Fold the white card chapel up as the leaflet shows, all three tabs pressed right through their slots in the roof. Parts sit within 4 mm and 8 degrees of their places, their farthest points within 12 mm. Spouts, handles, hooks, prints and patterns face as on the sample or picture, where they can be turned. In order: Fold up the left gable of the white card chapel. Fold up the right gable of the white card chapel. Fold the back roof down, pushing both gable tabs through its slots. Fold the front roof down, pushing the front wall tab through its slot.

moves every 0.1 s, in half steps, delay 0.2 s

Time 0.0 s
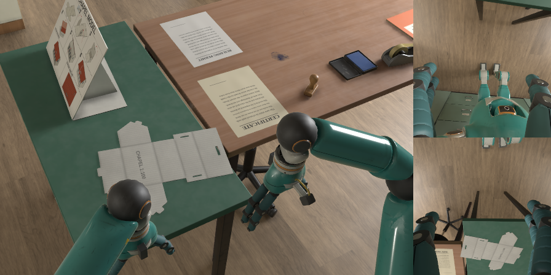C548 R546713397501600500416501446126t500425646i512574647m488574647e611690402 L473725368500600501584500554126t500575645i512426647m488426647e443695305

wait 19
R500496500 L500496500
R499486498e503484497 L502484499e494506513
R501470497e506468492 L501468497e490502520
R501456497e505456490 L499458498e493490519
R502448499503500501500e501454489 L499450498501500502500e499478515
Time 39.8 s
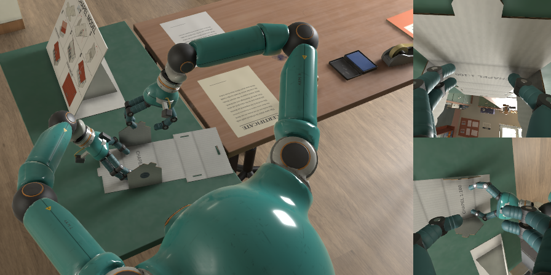C548 R466734471460591487413458476052t500465632i512534633m488534633e564680499 L451778478565576508480507598077t500548646i512453647m488453647e416720400

R454516487
R485506499
Lt500504500
hold
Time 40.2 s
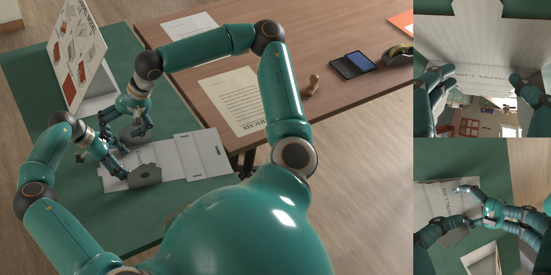C548 R453737467465593489410463476052t500465632i512534633m488534633e544678498 L451778478565576507480508598079t500549645i512453647m488453647e416720400

hold
Lt500503500i500499500
hold
Lt500503501
R499502504 Lt500503501
hold
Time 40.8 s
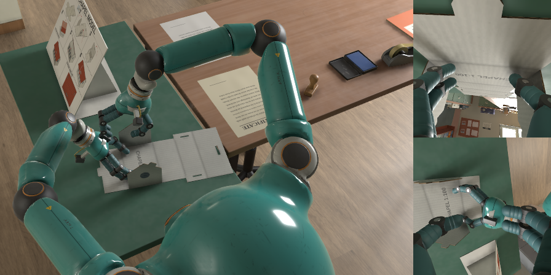C548 R453737467464593489410463476052t500465632i512534633m488534633e544678498 L451778478565576507480508598079t500549645i512453647m488453647e416720400

hold
Lt500503500
hold
R499492503499500503500
R499478503499500509500
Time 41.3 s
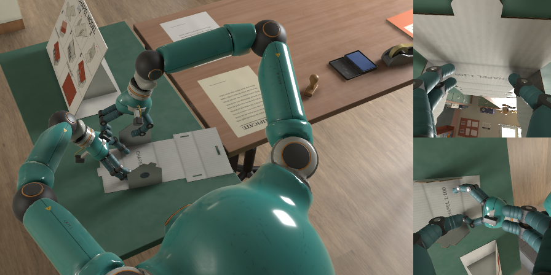C548 R453737468464593489411463476052t500465632i512534633m488534633e544679498 L451778478565576508479507598078t500548646i512453646m488453647e416720400

R508458504495500516500
R521440506493500523500
R545442515494500521500 Li500500501
R575462524495500512500
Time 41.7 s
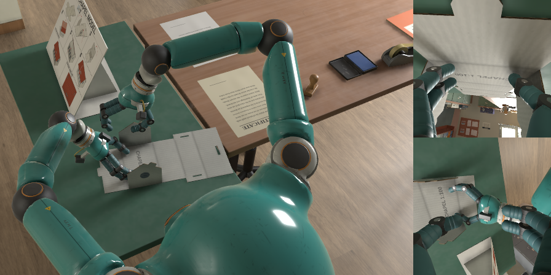C548 R454730468456589487414454477052t500465632i512534633m488534633e548678499 L451778478565576508479507598078t500548645i512453646m488453647e416720400

R593484529497500505500e611504487 Li500501501
R600496531
R600508531
R600524531
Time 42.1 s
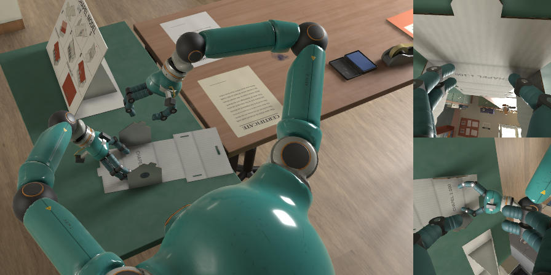C548 R473723473448584485419446478052t500465632i512534633m488534633e576679497 L451778478565576508479507598078t500548645i512453647m488453647e416720400

R596534530 Lt500502500
R594540531
R591550528
R584562526501500497500
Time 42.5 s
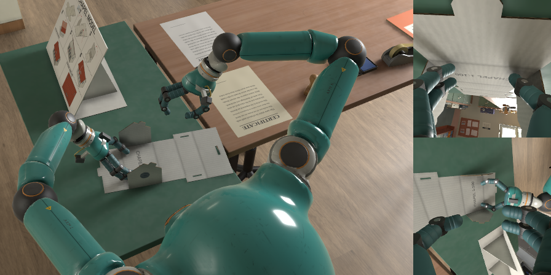C548 R492728478449584485419446478052t500465632i512534633m488534633e593683491 L451778478565576508479508598078t500549645i512453647m488453647e416720400

R577572524
R571578524
R564584522e540512460
R554592518
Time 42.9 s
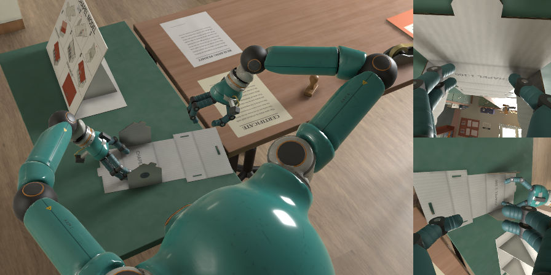C548 R509742483449585485418447478052t500465632i512534633m488534633e610686479 L451778478565576508479508598078t500549645i512453647m488453647e416720400

R542594514
R535592512 Lt500501501
R528578510501500497500
R519558507
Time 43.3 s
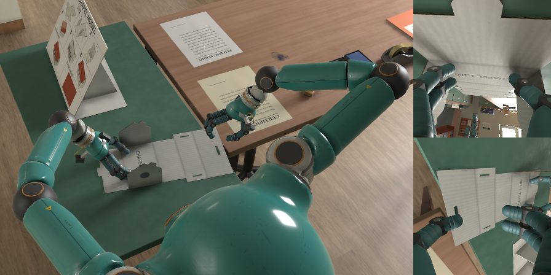C548 R520761486449584484419446478052t500465632i512534633m488534633e616687472 L451778478565576508480508598078t500549645i512453647m488453647e416720400

R512534505 Li500501500
R503514503 Lt500502500
R501504502
hold
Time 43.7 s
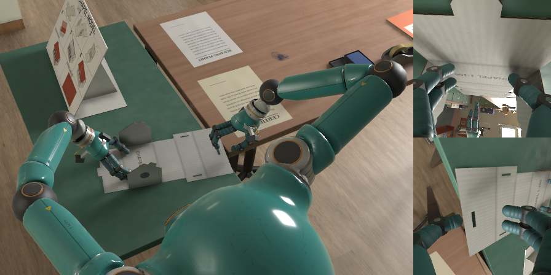C548 R524771487449585485418447478052t500465632i512534633m488534633e615687474 L451778478565576508479507598078t500548646i512452647m488453647e416720400

hold
R496508501502500493500
R494518500504500486500 Li500502500
R489530499504500480500 Lt500502500
R487534498505500477500
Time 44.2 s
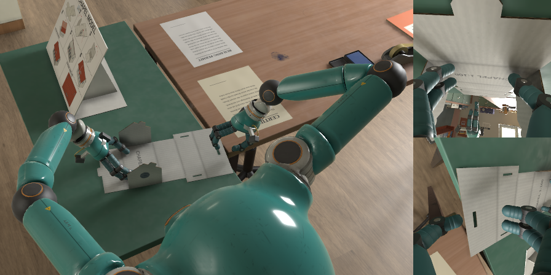C548 R524772487451586486417449477052t500465632i512534633m488534633e615687475 L451778478565576508479507598078t500548646i512452646m488453647e416720400

R487532498505500484500
R487524498 Li500502501
R489514497 Lt500502500
R489504499499500498500
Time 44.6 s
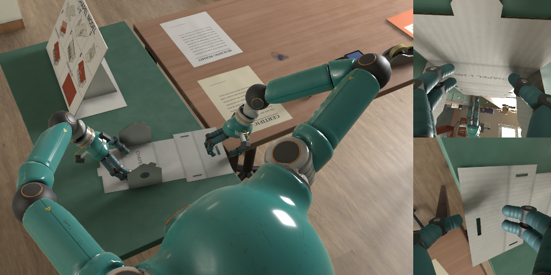C548 R522778487463592489411462476052t500465632i512534633m488534633e608689482 L451778478565576508479507598078t500548646i512452646m488453647e416720400

R489500499
R492498501499500503500
R497490499493500519500
R503480501490500535500 Li500503501
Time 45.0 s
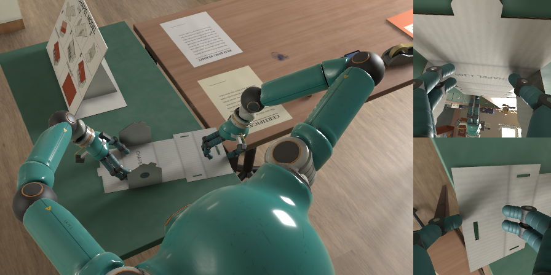C548 R520780486465593489410463476053t500464632i512534633m488534633e605690485 L451778478565576508479507598078t500548645i512453646m488453647e416720400

R503476503493500532500t500503500
R499476504497500522500t500504500 Lt500501500
R494474502
R490468501t500504499
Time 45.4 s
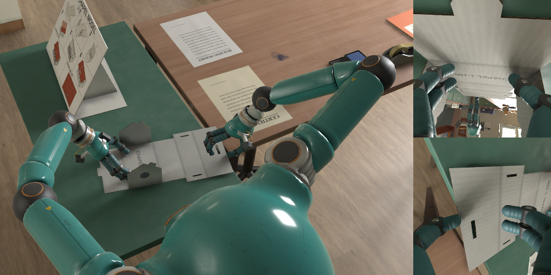C548 R520776486449585485418447478054t500463632i512534633m488534633e611688479 L451778478565576508479507598078t500548645i512453647m488453647e416720400

R483456499t500505499
R478452497499500503500
R482468497t500505499 L501518497
R489488499t500505499
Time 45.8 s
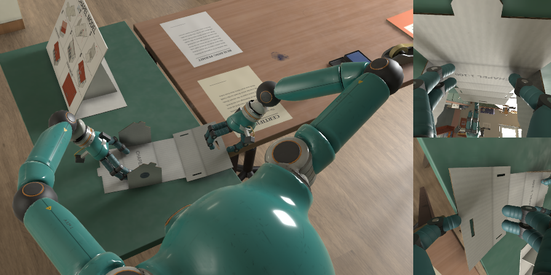C548 R519769486446583484420444478054t500463632i512534633m488534633e614687475 L451778478565576508479508598078t500549645i512453647m488453647e416720400

Rt500505500
Rt500505500 Lt500500501
hold
hold
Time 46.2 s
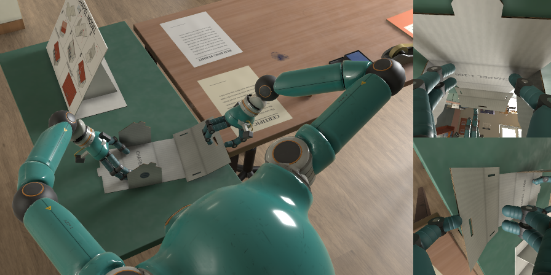C548 R518765486445582484421443479053t500464631i512534633m488534633e614686475 L451778478565576508479508598078t500549645i512453647m488453647e416720400

R485486499t500504501 Lt500499500
R473466496e499506504
R460448492
R446438488499500498500
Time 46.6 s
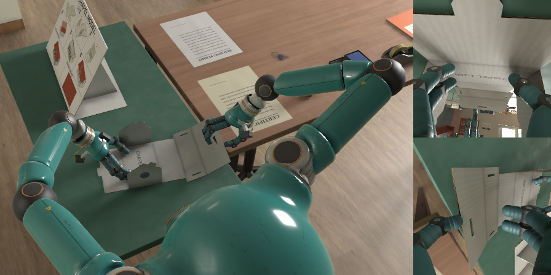C548 R517764486445582484421443479052t500465631i512534633m488534633e614686475 L451778478565576508479507598078t500548646i512453647m488453647e416720400

R434432483t500502501
R424430480501498497500
R420432479501498497500t500499501
R415438477501500496500
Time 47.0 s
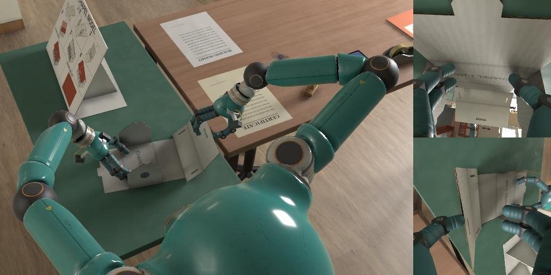C548 R508751483447583484420444479049t500468632i512534633m488534633e610687479 L451778478565576508479508598078t500548645i512453647m488453647e416720400

R410448476501500496500t500498500
R408460475500500494500e396478550 Li500503500
R404472474501500491500e384474544
R399482472505500488500t500499499
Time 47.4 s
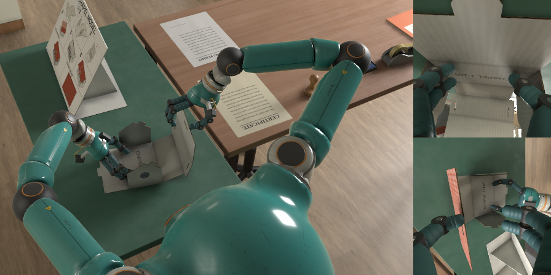C548 R490738478450585485418448477051t500467633i512534633m488534633e594685491 L451778478565576508479508598078t500548645i512453647m488453647e416720400

R399496472505500488500
R400504471505500488500
R408516475503500489500
R417522478503500491500 Lt500499501
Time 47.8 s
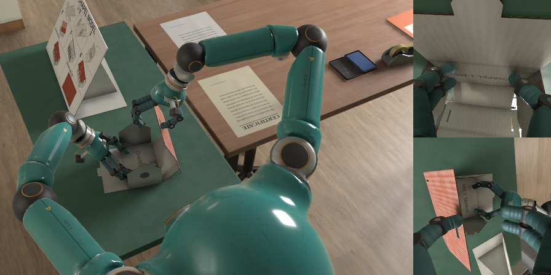C548 R470734472457590487414456476052t500465632i512534633m488534633e567681499 L451778478565576508479507598078t500548645i512453646m488453647e416720400

R445518486
R475508495
R496504501500500500500
Lt500499500
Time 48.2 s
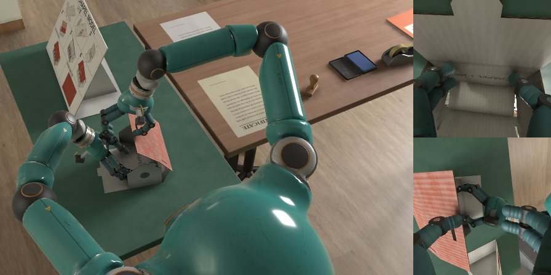C548 R453737467464593489411463475052t500465632i512534633m488534633e544680499 L451778478565576508479507598078t500548646i512452646m488453647e416720400

Li500504501
hold
R501500502t500499502i500501502m500501502
R510492505t500494508i500510513m500509513e515490500
R524480509t500485513i500510512m500510512
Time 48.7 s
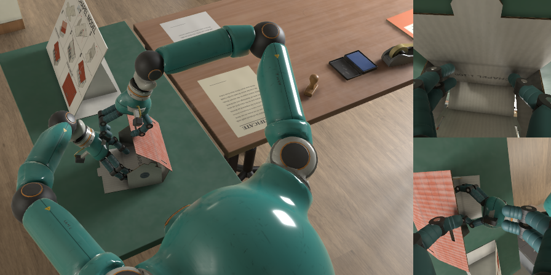C548 R453737467464593489411463475052t500465632i512534633m488534633e544680499 L451778478565576508479507598078t500548646i512452646m488453647e416720400

R545464515t500487511
R563454520501496502500t500493506i500505503m500505503
R582452533508478512500t500499502
R601458545517456522500t500503499
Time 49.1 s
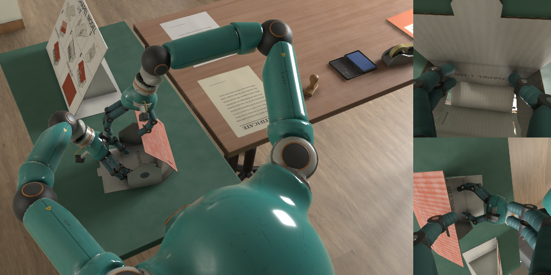C548 R458733469464593489411463475074t500453644i512544645m488545645e550678499 L451778478565576508479507598078t500548646i512453647m488453647e416720400

R606474550524442528500t500500499
R602488549527440531500t500499500
R595498547529440531500 Li500504501
R588510545530446528500
